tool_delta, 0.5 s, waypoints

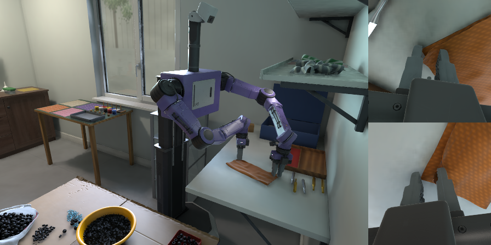R 344 630 1196, 0 100 -9, -19 -9 -98, 22. L 496 628 1015, -8 100 1, -100 -8 -5, 22. Base. Camera 651, 1 33 94, 100 -2 0

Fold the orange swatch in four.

R499479499500500500500 L503480500500500499500 B500500500
